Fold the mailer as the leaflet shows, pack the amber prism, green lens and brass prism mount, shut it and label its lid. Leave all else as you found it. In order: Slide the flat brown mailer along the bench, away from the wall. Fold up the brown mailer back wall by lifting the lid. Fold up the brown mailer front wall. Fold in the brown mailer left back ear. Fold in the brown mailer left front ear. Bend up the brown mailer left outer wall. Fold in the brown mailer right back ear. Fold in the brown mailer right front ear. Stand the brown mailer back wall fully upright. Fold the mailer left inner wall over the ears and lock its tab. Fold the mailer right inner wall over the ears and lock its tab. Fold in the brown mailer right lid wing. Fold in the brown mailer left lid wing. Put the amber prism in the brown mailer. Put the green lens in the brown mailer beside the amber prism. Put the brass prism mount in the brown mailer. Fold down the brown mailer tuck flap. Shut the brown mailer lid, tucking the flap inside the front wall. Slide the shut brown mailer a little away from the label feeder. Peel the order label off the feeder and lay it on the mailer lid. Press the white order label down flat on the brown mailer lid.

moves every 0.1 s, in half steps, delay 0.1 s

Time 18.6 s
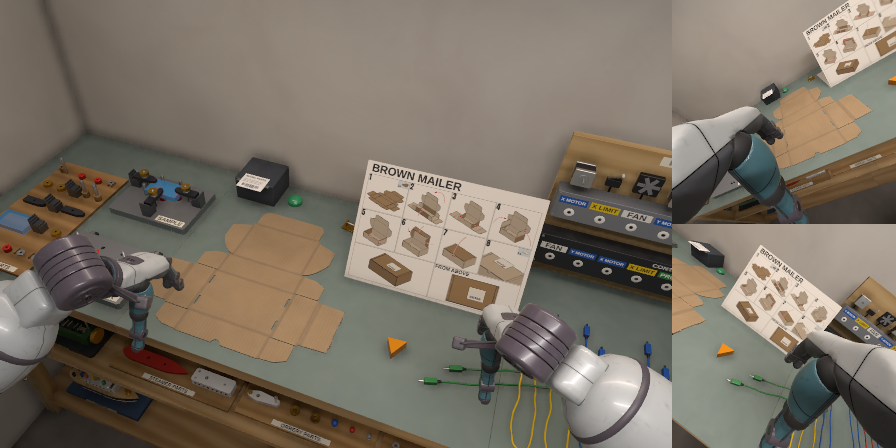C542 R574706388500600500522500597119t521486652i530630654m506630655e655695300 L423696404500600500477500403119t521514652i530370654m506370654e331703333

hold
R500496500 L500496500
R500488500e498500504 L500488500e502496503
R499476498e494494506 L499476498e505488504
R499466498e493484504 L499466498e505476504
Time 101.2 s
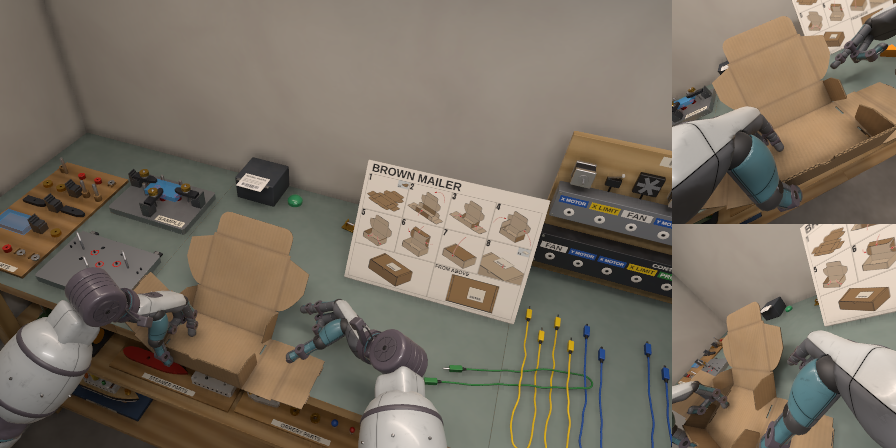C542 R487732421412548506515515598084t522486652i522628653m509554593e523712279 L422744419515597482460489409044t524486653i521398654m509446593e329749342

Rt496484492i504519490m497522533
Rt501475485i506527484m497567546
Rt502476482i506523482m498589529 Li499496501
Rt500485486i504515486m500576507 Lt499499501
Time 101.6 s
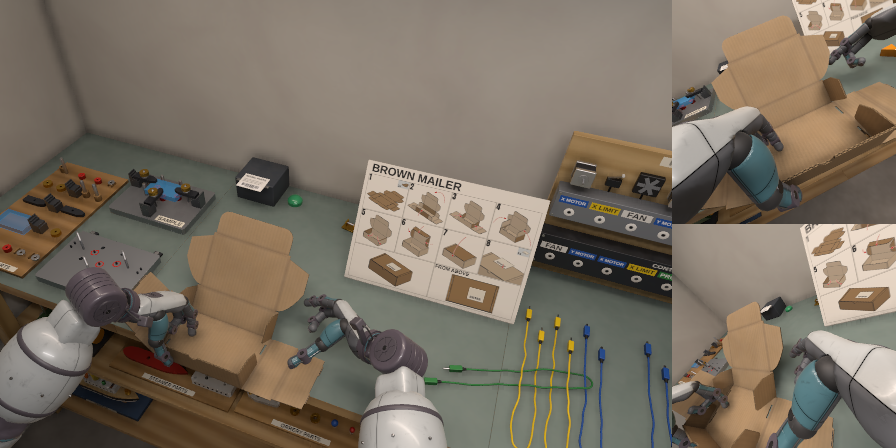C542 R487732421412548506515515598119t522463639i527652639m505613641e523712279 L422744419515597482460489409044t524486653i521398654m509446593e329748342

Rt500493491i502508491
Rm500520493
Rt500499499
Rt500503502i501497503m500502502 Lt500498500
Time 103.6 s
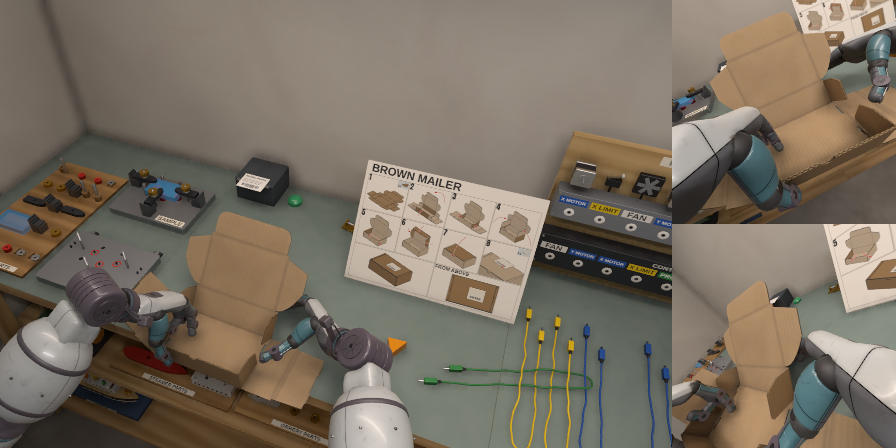C542 R471738426411545506514515598119t521473644i530644645m506644646e516718284 L422744419515597482460489409043t524486653i521399654m509446593e329748342

R479502455496500498500
R480498456496500498500 Lt500499501
R481500463494500497500i500499500
R484500468492500498500
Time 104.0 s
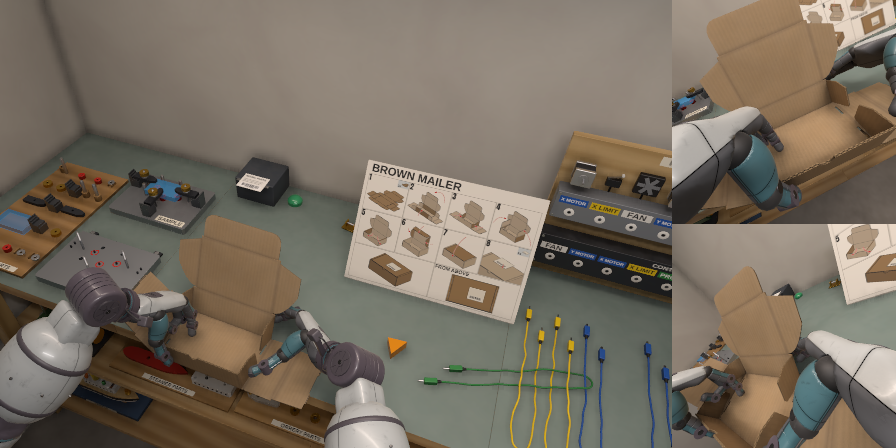C542 R466738417412547505515518597119t521473644i530644645m506644646e520717275 L422744419515597482460490409044t524486654i521398655m509446593e329748342

R485498470492500498500 Lt500499500
R487500473494500497500
R491500484i501498501
hold
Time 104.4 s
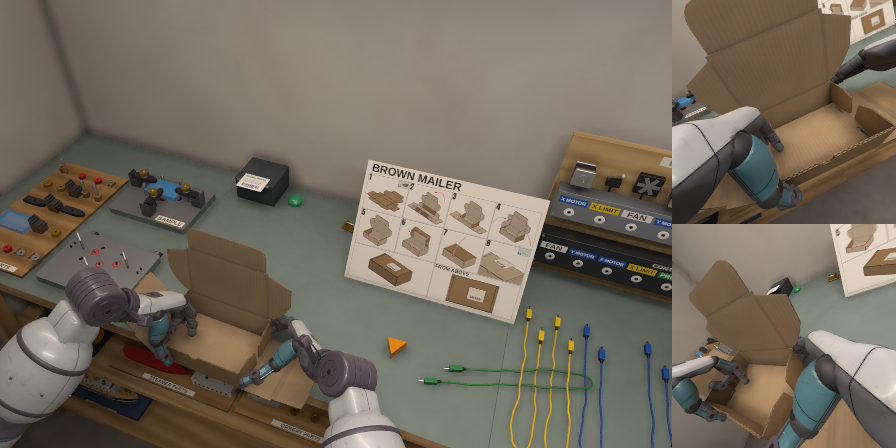C542 R464737411413549504516522596119t521473644i530645644m506645645e523716271 L422744419515597482460489409043t524486654i521399655m509446593e329748342

Rm500498501
R499504503
R498504504497502499500i500497501 Lt501499500
R489504504495514496500m500497501 Li500496501
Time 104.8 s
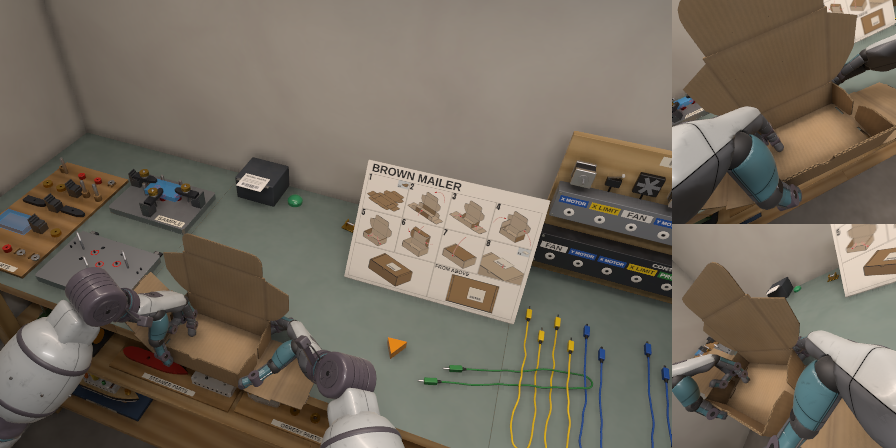C542 R464737411413549504517522596119t522473644i531644645m506645646e523715270 L422744419515597482460490409043t524486654i521399655m509446593e329748342

R481502506496526493500i499497501
R476502507497532495500i499498501 Li500495500
R474504508500532496500
R474506508502532496500m499497501e488520484
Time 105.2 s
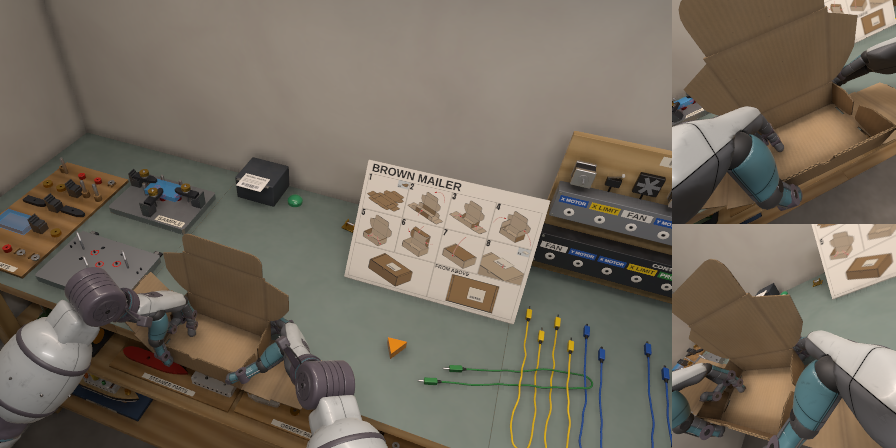C542 R460738413418553521537523590119t521473644i530643645m506644646e524716267 L422744419515597482460490409043t524486654i522399655m509446593e329748342

R474508508508530498500i500499501e480532481
R480514505517522502500
R483516503520514502500m500498501 Lt500500499i499495500
R489510501514508501500i501498502
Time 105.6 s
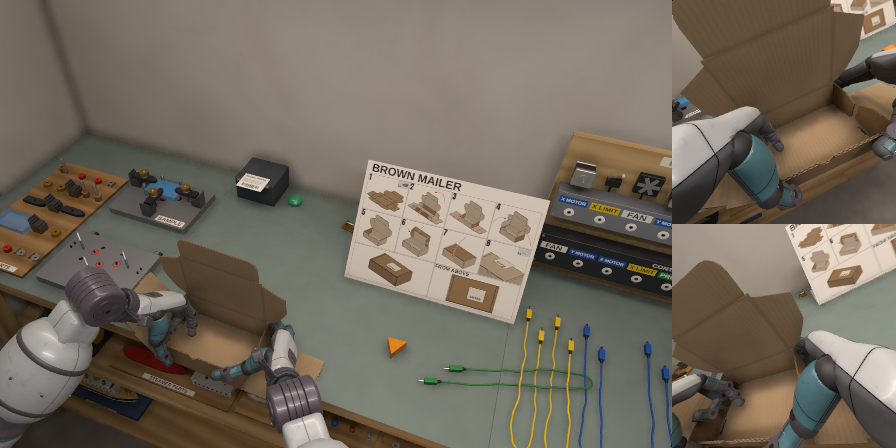C542 R456739414423550540552514584119t523473644i529644645m505643646e519723261 L422744419515597482460489409043t524486653i522398655m509446593e329749342

hold
R496508505503500501500t497500500i501496502 Lt498500500
Rt496500500i501495502 Lt497500500
Rt495500500i501495502 L500518500
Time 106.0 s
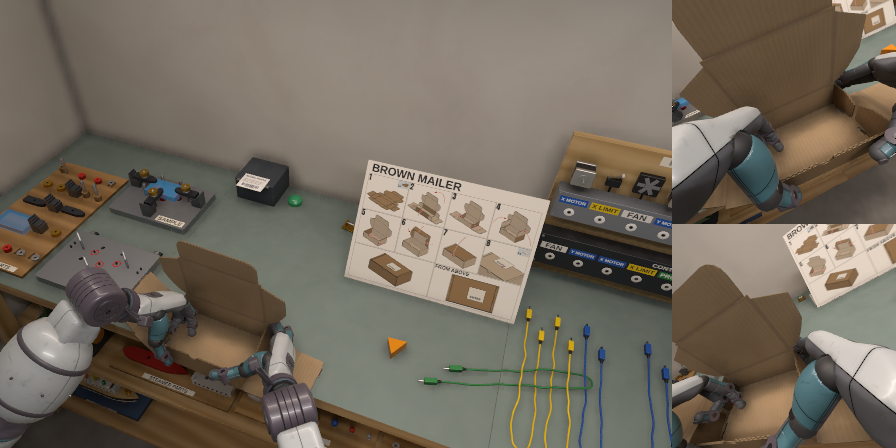C542 R456739414423548541553514584119t524472644i529644645m505643647e519724261 L422744419515597482460489409043t523486653i521399654m509446593e329749342

Ri501495502
Rt495501501 L500512500t500497500i500501500
Rt495501501m501499501 L499492498i500502500
Rt495501500i502496501m501500500 L501464497t500490500i501510500m500500498
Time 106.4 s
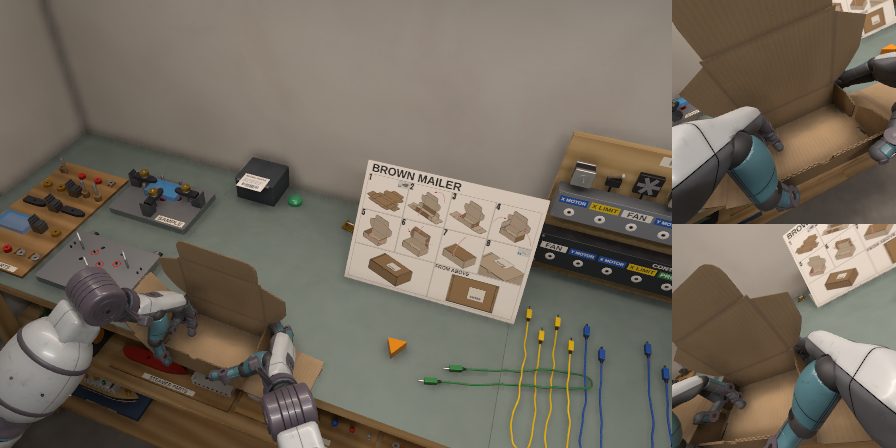C542 R456739414423548541553514584119t522471644i530642646m506643647e519724261 L421743419514597481460488409042t522484653i521399654m509446593e329748343

Rt496502500i501497501 L500422496492502502500t501482498i502519498m500501496
Rm500501499 L498402492493504504500t501480498i502519498
Ri500499501 L492414493499512503500t502475495i503522495m500500496
Ri499500501 L485442495504522500500t502472492i504526492m500500496
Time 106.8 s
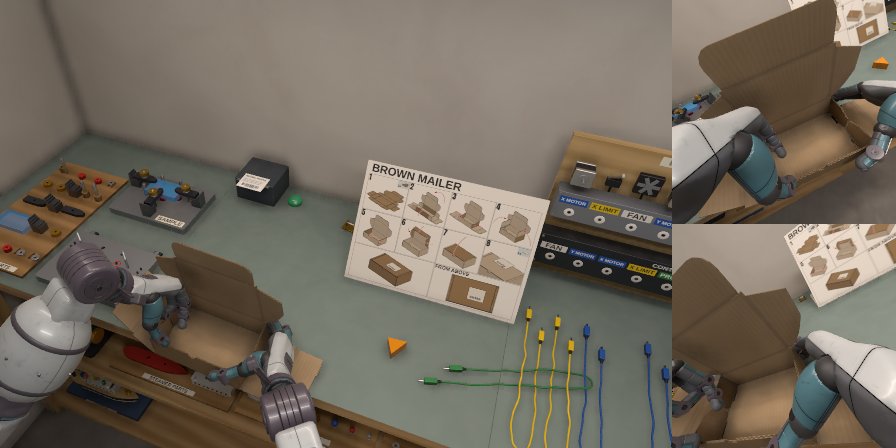C542 R456739414423548542553513584119t520473644i532641646m506643646e518725261 L421726417512597478457485411009t523463651i524421652m509446589e334743352

Rt498501500i499500500 L478462499509530495500t502476493i504522493m500500496
Rt499501500i498500500 L477472500512532493500t498516505i497485505m500500506
L476476498516534491500t498517506i497484506
Rt499500500 L476478498517534493500t498512505i497487505
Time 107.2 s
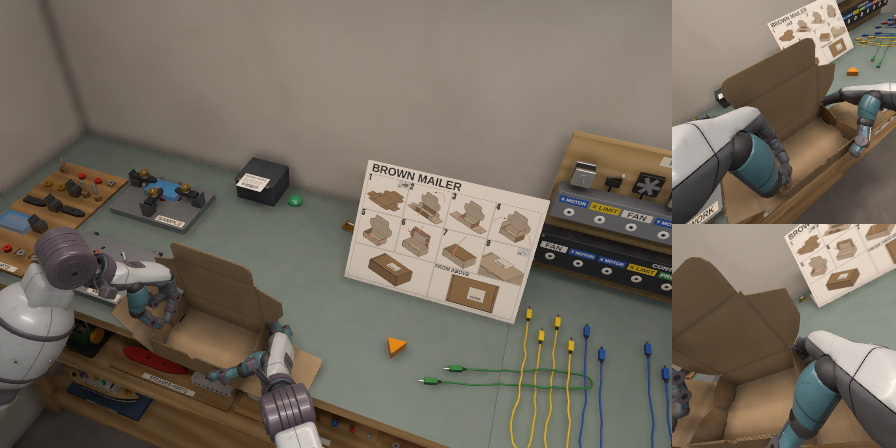C542 R456739414423548542553513584119t521474644i530642646m506644646e518725260 L416719417512598485438495422007t522462652i524421653m509446591e327741354

Ri499500500 L474480499516534491500t500490498i501508498m500499499
L474478499516534491500t500499501i500499501m499500500
Rt499499500 L474478499516534491500i500499501
L475478501515534494500
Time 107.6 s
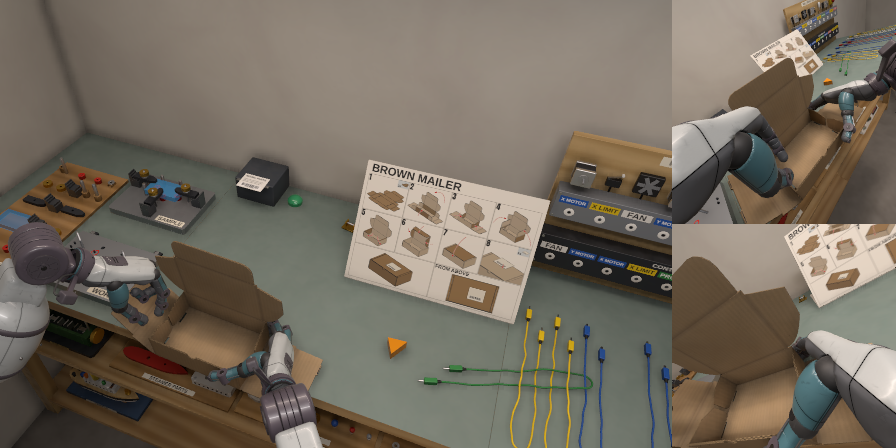C542 R456739414423548542553513584119t521473644i530643645m506644646e518725260 L411714417515599494420508440008t522461653i523421655m508446592e318740354

L475482501515534494500t500503500m500500501
L474482503516534491500
L474486503516534491500
L471490510513534490500
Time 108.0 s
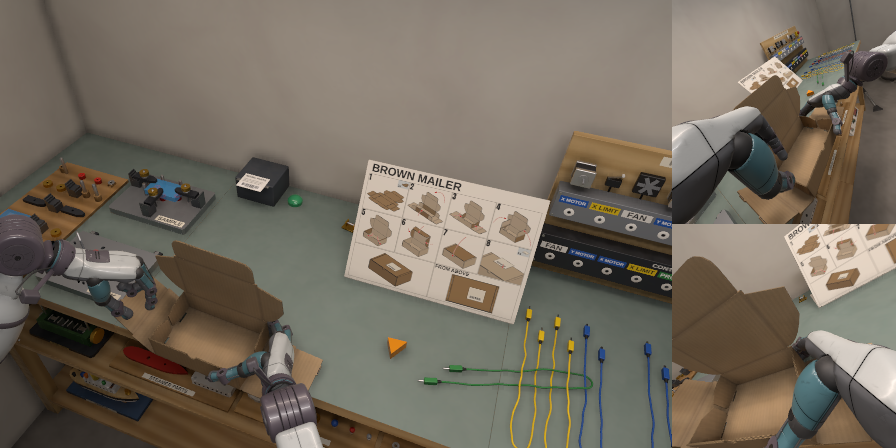C542 R456739414423548542553513584119t521472644i530643645m506644646e518725260 L405710418520598502409519464011t521464653i523420655m508446593e310738355

L464496521510534490500e476494498
L456502532508534486500
Rt499501500 L452510541507534484500
L450518549505534485500
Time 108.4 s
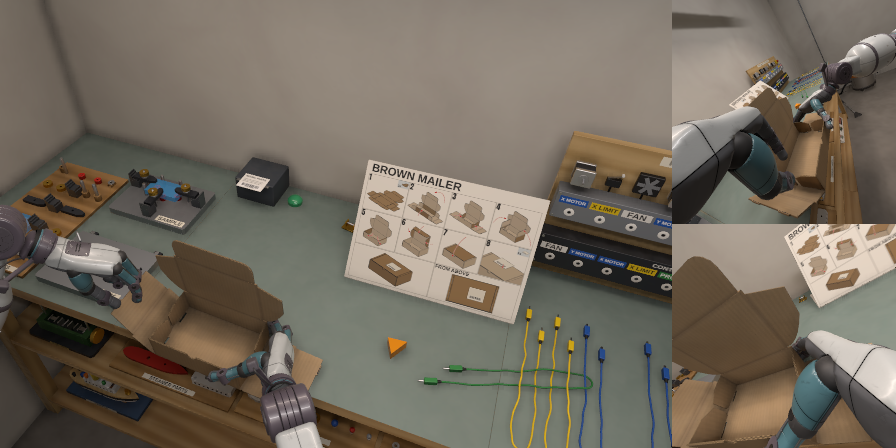C542 R456739414423548542553513584119t521472644i530643645m506644646e518725260 L397710424530596503405530489011t521464653i523420655m508446593e305736354

L449520552505534485500
L450522554504536484500e498484520
L452522553504536484500e503480526
L457520545506530487500e504478528
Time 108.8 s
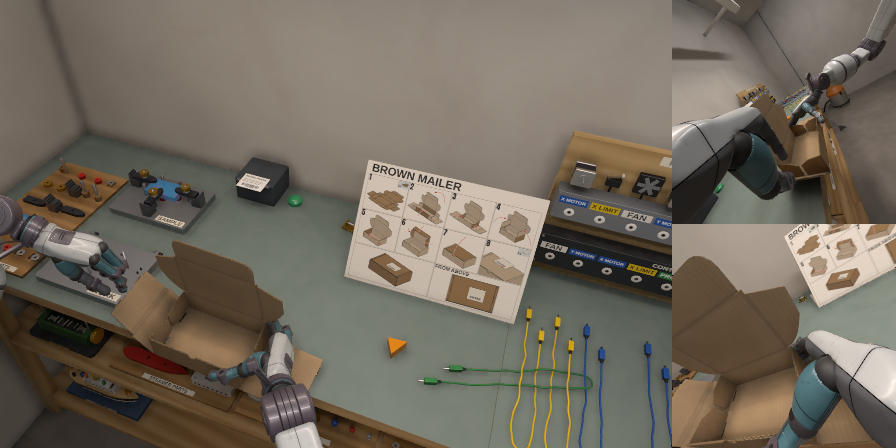C542 R456739414423548542553513584119t522473644i530643645m506644646e518725260 L386715436542590496411542518011t521464653i523420655m508446593e303733358

L474510527503516494500
Ri500499500
hold
L503500501501500502500
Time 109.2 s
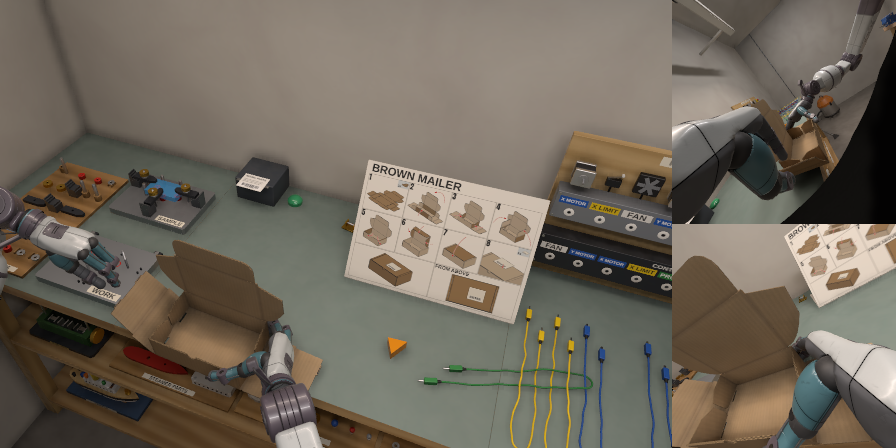C542 R456739414423548542553513584119t522473644i530643645m506644646e518725260 L384715438544590495413544522011t521464653i523420655m508446593e304731360

hold
hold
hold
hold
Rt498500500 L499500498
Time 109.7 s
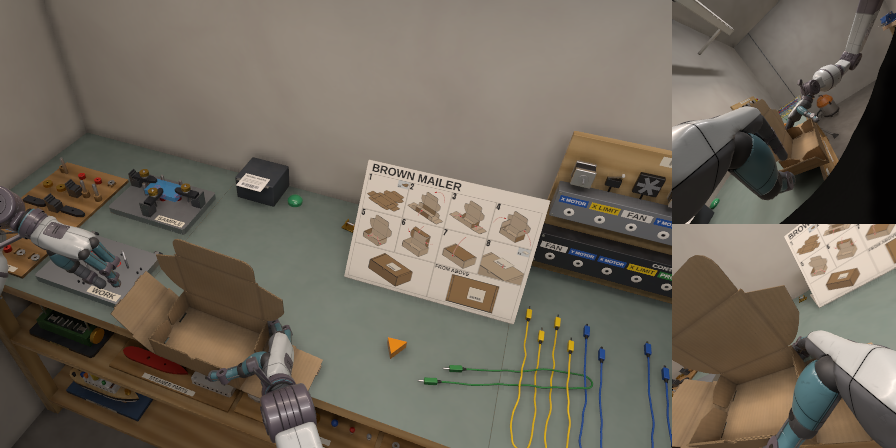C542 R456739414423548542553513584119t522473644i530643645m506644646e518725260 L384715438544590495413543522011t521464653i523420655m508446593e304731361

L498498497
hold
Ri500499501
hold
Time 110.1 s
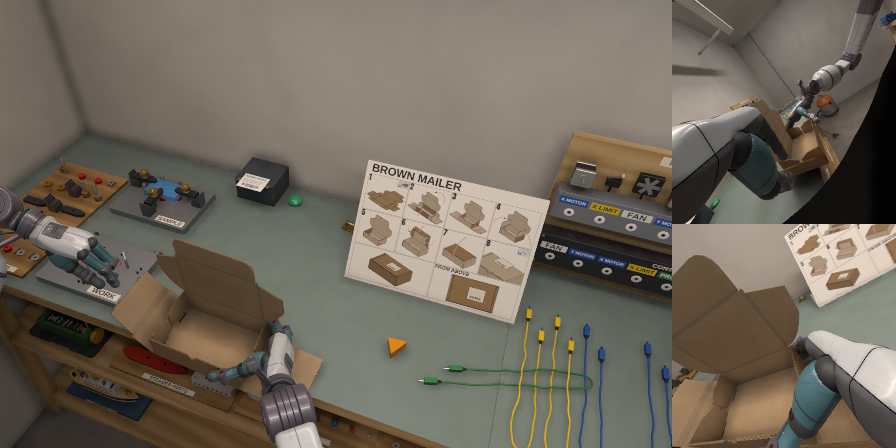C542 R456739414423548542553513584119t521473644i530644645m506644646e518725260 L384715437544590496413543522011t521464653i523420655m508446593e303731360

Ri499498501
L497518506500502500500
L492548514501506497500
L492568518501510495500
L494572517503512494500
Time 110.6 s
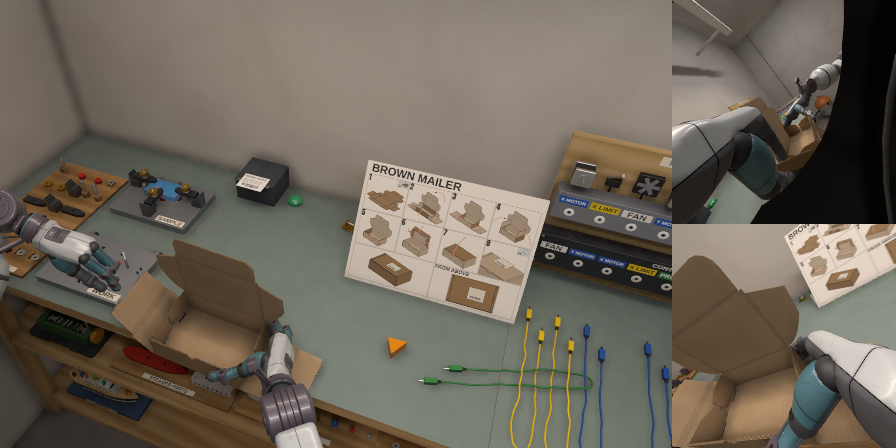C542 R456739414423548542553513584119t521473644i530643645m506644646e518725260 L383723439545589494415545526011t521464653i523420655m508446593e304732360

L505554509502510492500
Ri500498501 L521532497500504493500
L536504486t500503500i499497500
L541482483501500506500t500507500i499493500
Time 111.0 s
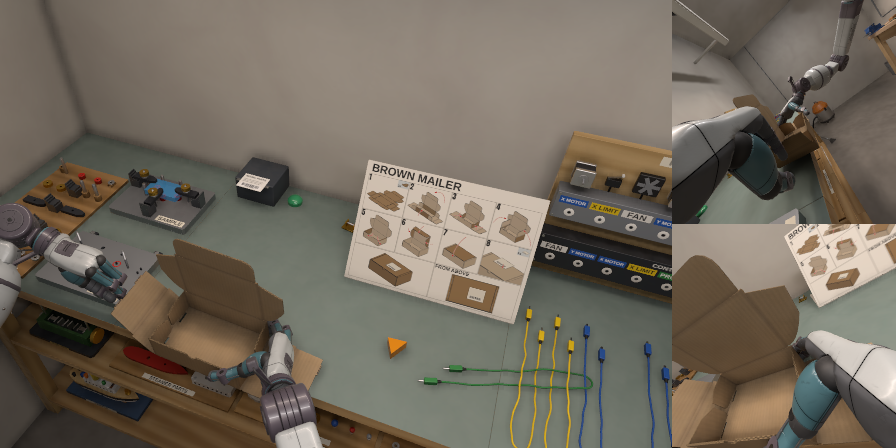C542 R456739414423548542553513584119t521473644i530643645m506644646e518725260 L388730439549587493418549530013t521466653i523419655m508446593e307734358

L545470481503500510500t500508500i499492500
L546470480502498508500
L548476479500498504500
L548480479
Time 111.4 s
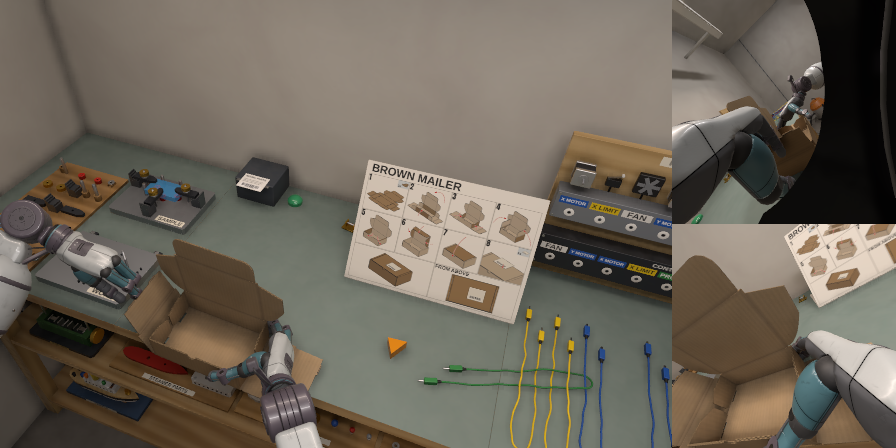C542 R456739414423548542553513584119t521473644i530643645m506644646e518725260 L396725435544590494415544530023t521472653i523412655m508446593e310734360

L551486480501500502500
L553494479501500506500
L551504480501500506500e528508500
L548516479501500506500e528512493
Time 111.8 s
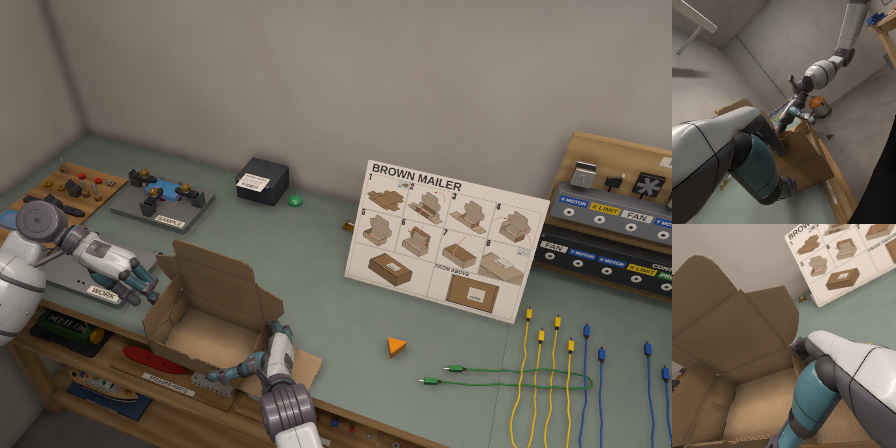C542 R456739414423548542553513584119t521473644i530643645m506644646e518725260 L406723431541591495414540530023t521472653i523413655m508446593e315734360

L543526482504498511500
L537530484507498521500i499497500
Rt499500501 L530532485510498529500
L522526490510498533500
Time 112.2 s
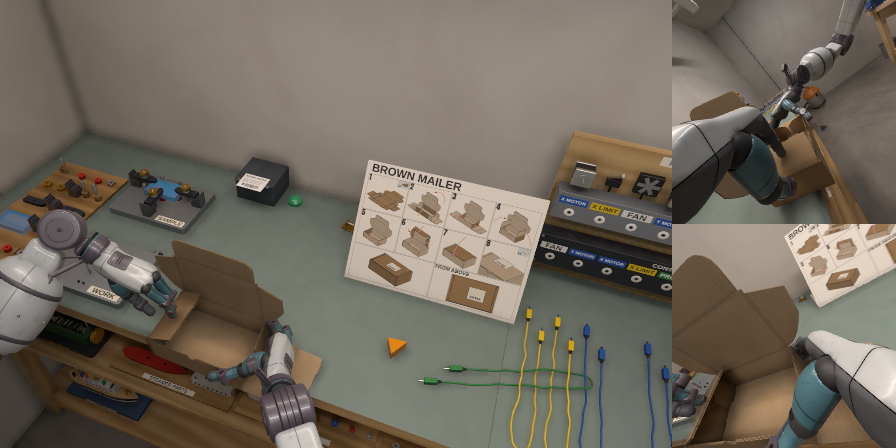C542 R456739414423548542553513584119t521472644i530643645m506644646e518725260 L414729427528596500409526531023t521472653i522412655m508446593e318734361

Ri499499501 L516520496511496535500i499497500
Rt499501500 L510514497511496535500
Rt498501500 L506514499511496535500
Rt498502500m499500500 L504512500510498533500
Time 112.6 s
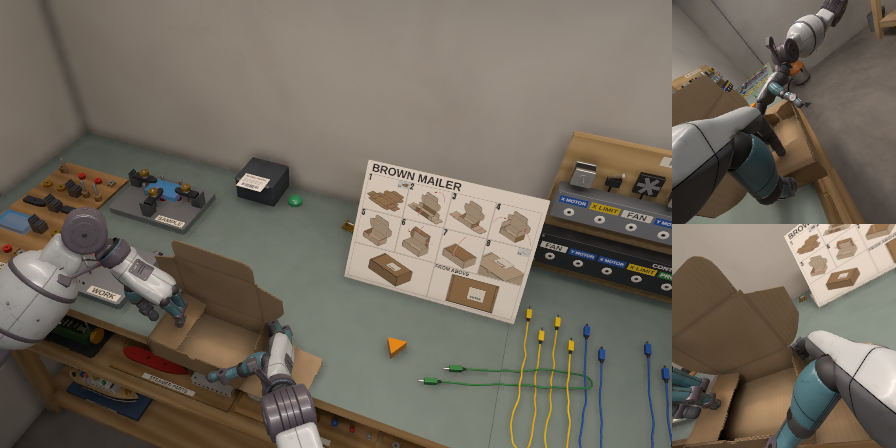C542 R456739414423548541553513584119t521472644i530644645m506644646e518724260 L415732427503600508404500529024t521473653i522410654m508446593e319729367

L504508500508498526500
L503504501503498514500
Ri500498501 Li500501500
L498502501
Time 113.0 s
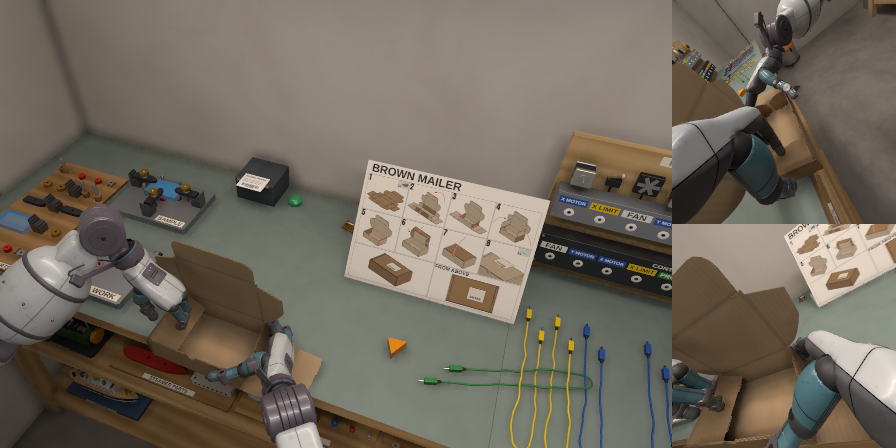C542 R456739414423548541553513584119t522472644i530644645m506644646e518725260 L415733427490599511405487528024t521473653i522410655m508446593e320726370

hold
hold
Ri500497500 L500512507498504501500t500497500i500503500
L499524514498508504500t500496500i500505500
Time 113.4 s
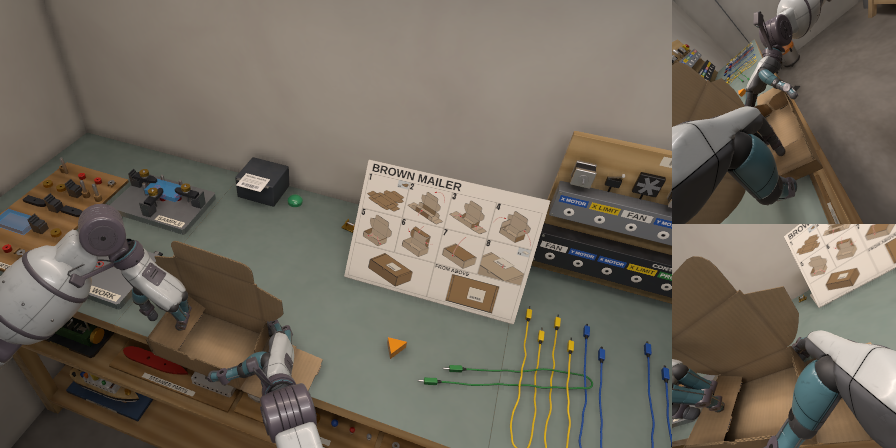C542 R456739414423548542553513584119t521472644i530643645m506644646e518725260 L415734427490599511405488529024t521472653i522410655m508446593e320726370

L498530517498510504500t500496500
L498528517498510504500t500495500i500499500
Ri500500501 L498522513498506504500t500493500
Rt499502501 L499514505500502504500t500491500
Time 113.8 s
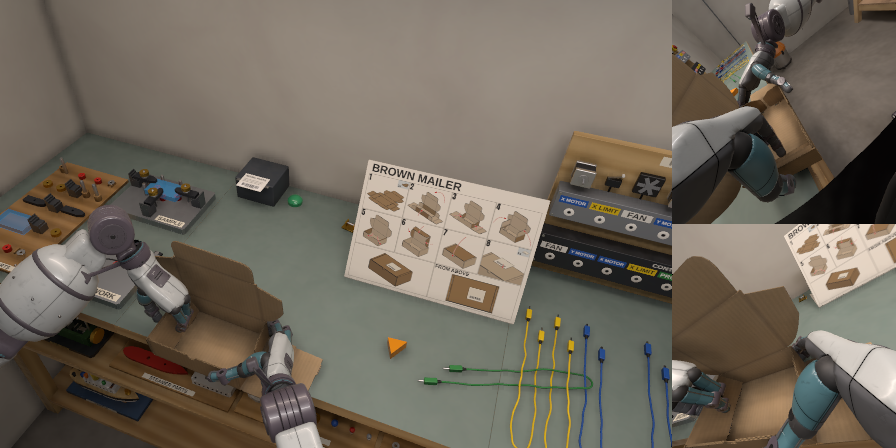C542 R456739414423548541553513584119t521473644i530642645m506644646e518725260 L414739430489599510407486535017t522466653i522411655m508446593e322725371

L498512501t500499499i500505499m500500499
L498510501502498503500t500500499i501508499m500500498
L498512501t500500499i501509499m500500497
L498510501502500503500m500500497
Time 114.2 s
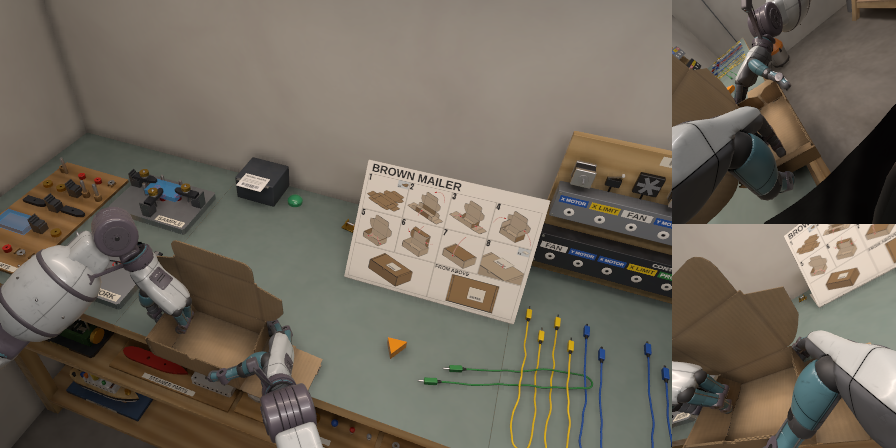C542 R455739414423548541553513584119t522473644i530643645m506644646e518725260 L414741430486598511408483534012t521463652i523416654m508446591e322725371

L498510501
Rt498501500
Rm500499500 L497506502
Rt497501500i500499500 L497506502t500499500i500502500
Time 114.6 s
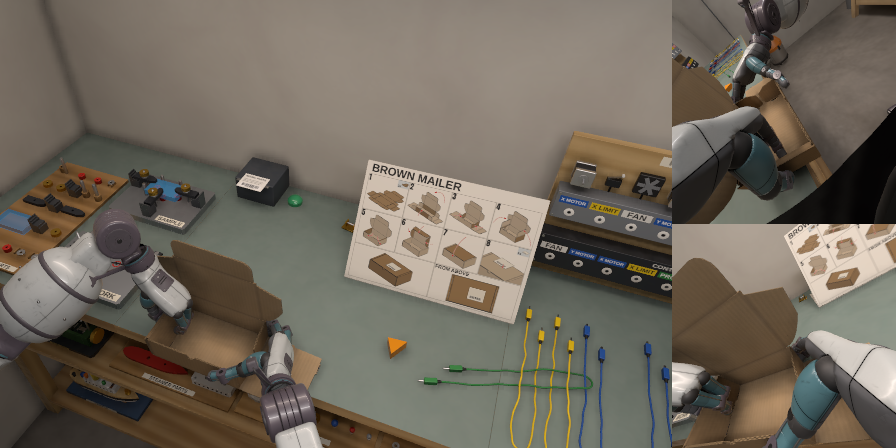C542 R455739414423548541553513584119t522473644i530643645m506644646e518725260 L414741430485598512408482535009t522462652i523418654m508446588e321725371

L497504502498500497500
L497502502497500495500
L497502502496500493500t500499500i500502500
Rt496501500i501500500m501500501 L497500502496500493500i500503500
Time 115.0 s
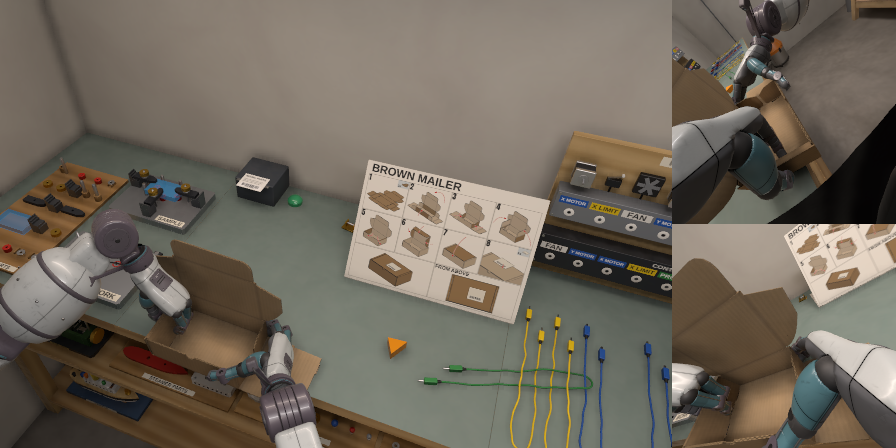C542 R455739414423548541553513584119t522473644i530642645m506644646e518725261 L414741430488599510408485535009t522461652i523419654m508446588e321725371

L495500503496500493500t500498500
L495500503498500492500t500497499i500504499
Rm500499500 L498498504497500490500t500495499i501506499m500500499
Rt497500500i499500501 L498498504497500490500t500494499i501507499
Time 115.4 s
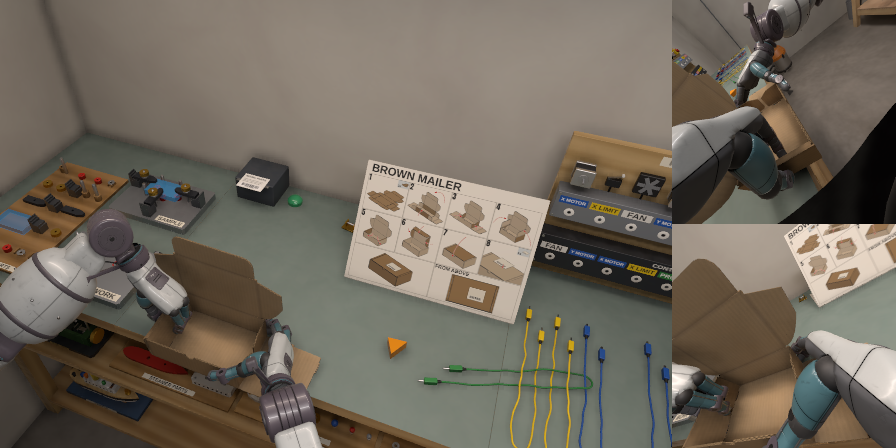C542 R455739414423548542553513584119t521474644i531643645m507644647e518725261 L414741430494599508407491536008t522461652i523420654m508445589e320727370

L497498502496500493500t500493499
Rm499499500 L497498502496500493500t500492498i501508498m500500499
L497496502496500489500t500490498i501509498
Rt497500499i499498500 L497496502495500487500t500489497i501509497m500501498
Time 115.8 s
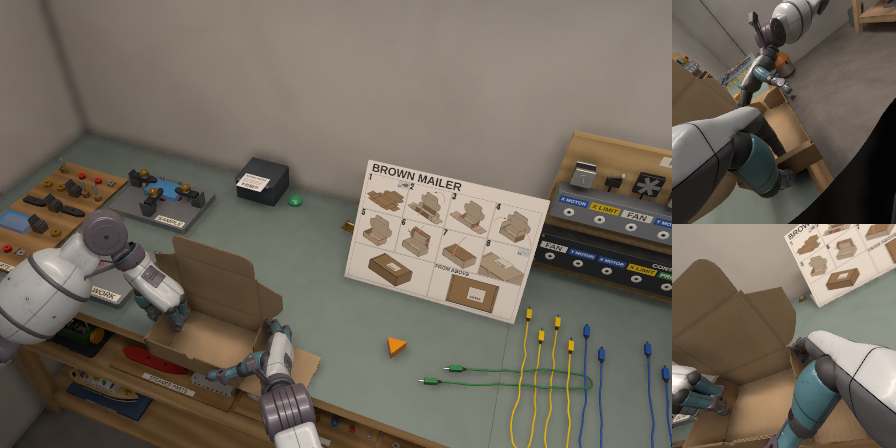C542 R455739414423548542553513584119t521473644i530645645m506644646e518725260 L414741430499600506407497536005t522459652i524424654m508445587e319728368

L497496502494500485500t500488497i501508498
Ri499498500 L498496504494500485500t501487496i501508498
Rt498500500m499498500 L498498501494500485500t501487496i501508498
Rt499500501 L498498501494500485500t501486496i501510497m500500499
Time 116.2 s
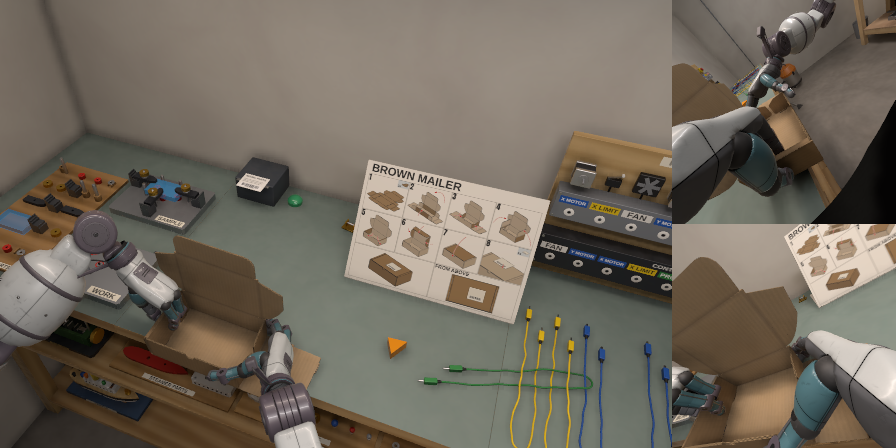C542 R455739414423548542553513584119t522473643i529643645m506644646e518725260 L413740430510600502407509536000t522457652i524427653m508446585e318730366

L498496501494500485500t501485496
Rt498500501i500499501 L499496503494502485500t502484495i502511496
Rt497501500 L498498501494502485500t502483495i502513496m500500499
L498498501495500487500t502483494i502514495
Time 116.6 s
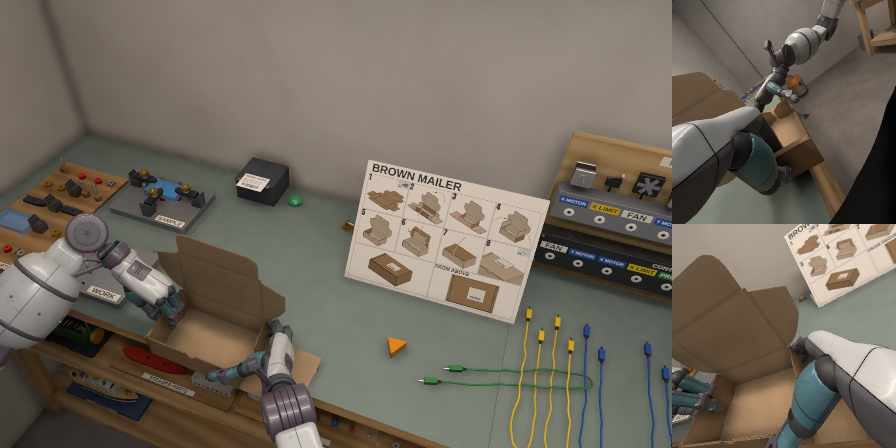C542 R456739414423548542553513584119t521472644i529644645m505644646e518725260 L413739431520598497409520537000t522455652i524429653m508445584e318731364

Rm500499500 L500498500497500490500t502482494
Ri501498501 Lt502482493i503514495m500500499
Lt502481493i503515495
Ri501497501 Lt502480493i503516494m500500499
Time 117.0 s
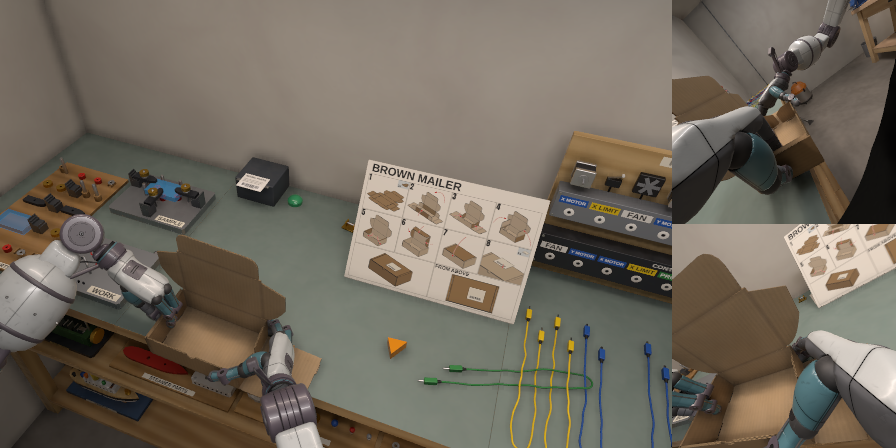C542 R456739414423548542553513584119t521473644i530644645m506644646e518725260 L413739431524597496410524536000t523453652i525429653m509445583e318732363

R501504502 Lt502480492i502517493m500500499
R516500496 Lt502479492i502518493m500500499
R531496489 Lt503478491i503519492m500500499
R543490482
R547482478i500501500 Lt503476491i504522491m500500499
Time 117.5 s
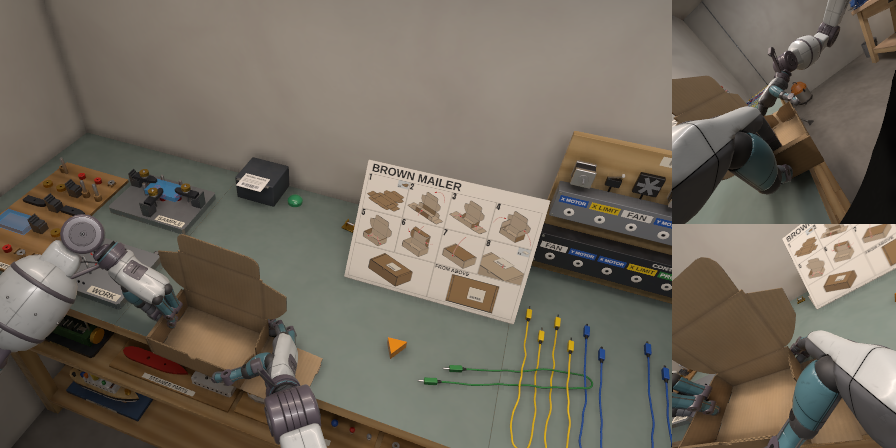C542 R460739413423548542553513584119t520473644i530641646m505643646e521722257 L413739431524597496410524536000t522453651i524429653m509445582e318732363

R551474473t501500500m500501500
R556466468t502500500 Lt503474490i504524490m500499498
R559454466e545442462
R556452468e544440463 Lt505473489i505526489
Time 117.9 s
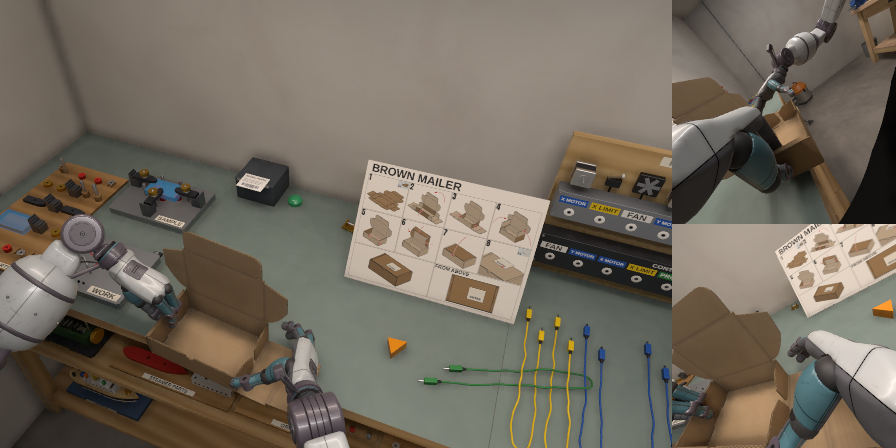C542 R471732406423548542553512584119t521473644i530643645m505644646e529712250 L413739431524597496410524536000t521452652i524428654m509444580e318732363

R536468479
R512488493 Lt505472487i505528487m500500499
hold
hold
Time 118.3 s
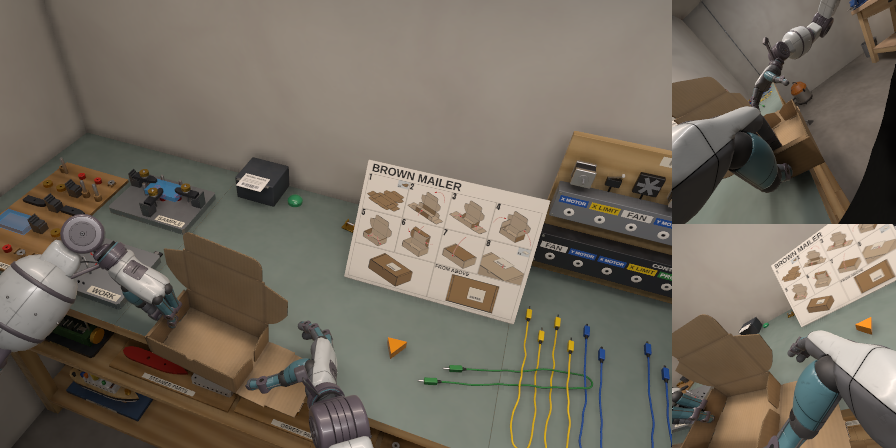C542 R477727403423548542553512584119t521473644i530643645m505644646e533707247 L413739430524597496410524536000t522451652i526428654m509444579e318732363

hold
hold
R501500497
R501498497 Lt507473488i502528487
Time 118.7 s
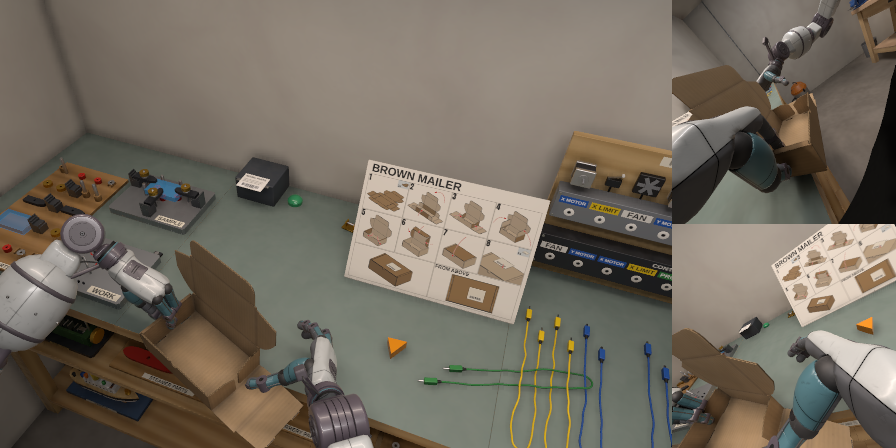C542 R477727403423548542553512584119t521473644i530643645m505644646e533707247 L413739430524597496410524536000t521451651i528428654m509444579e318732363

R501498497
hold
hold
Lt509473488i505527488
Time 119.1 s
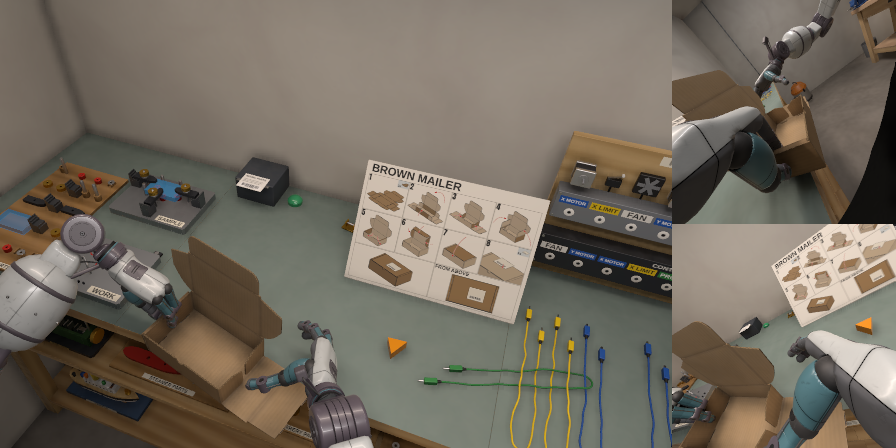C542 R477726402423548542553512584119t521473644i530643645m505644646e533707246 L413739431524597496410524536000t520451652i524428654m509444579e318732363

L500504500t508478491i504522491
L500510500t508482493i503518493
L500514500t507485494i502515494
L500514500t506486495i502514495
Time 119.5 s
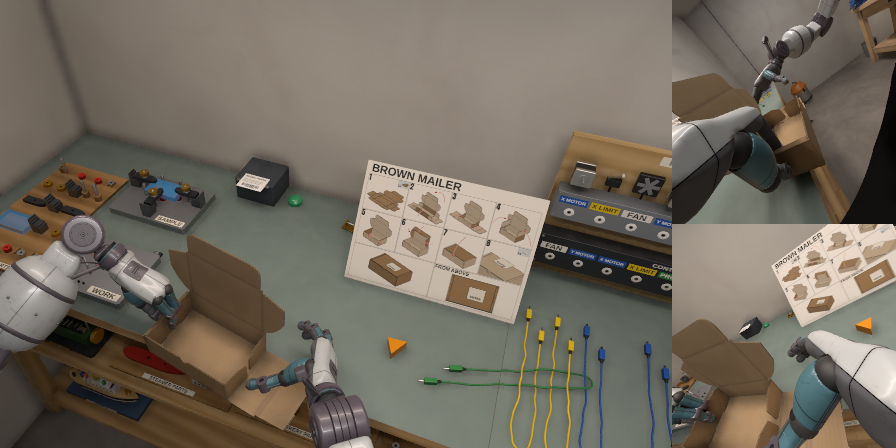C542 R477726402423548542553512584119t521473644i530643645m505644646e533707246 L413740431524597496410524536000t522452652i525428654m509444579e318733363

L500514500t506487496i502512496
L499514498t505488496i501511496
L499518498
L500524500t505489497i501510497
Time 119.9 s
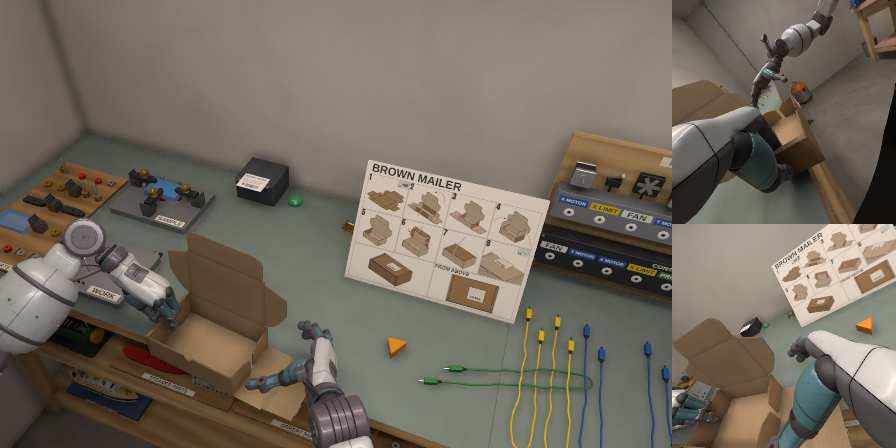C542 R477726402423548542553512584119t521473644i530643645m505644646e533707246 L413741431525597496410524536000t522452652i524428654m509444579e318733362

L500526500t505490497
L501528497t500491497i502512496
L502530499i502512496
L502530499
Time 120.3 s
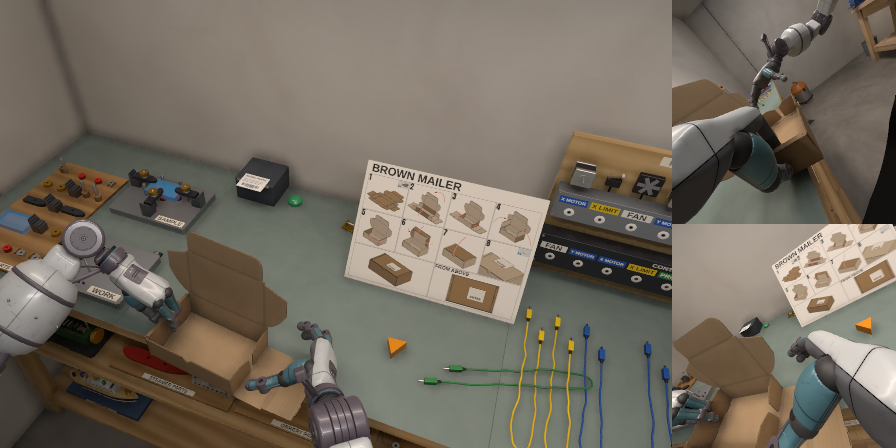C542 R477726402423548542553512584119t521473644i530643645m505644646e533707246 L413742431525597497410524536000t522451651i524427654m509444579e318733362

Lt501492498
hold
hold
L502530499
